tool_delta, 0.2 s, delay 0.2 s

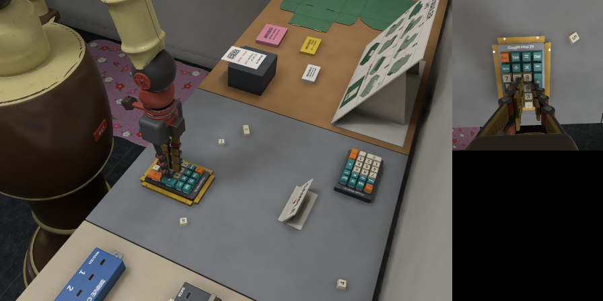R -132 729 612, 0 100 0, -43 0 -90, 16. Base. Camera 779, 0 74 67, 100 0 0

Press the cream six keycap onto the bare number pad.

R500500500500500500513 B500500500
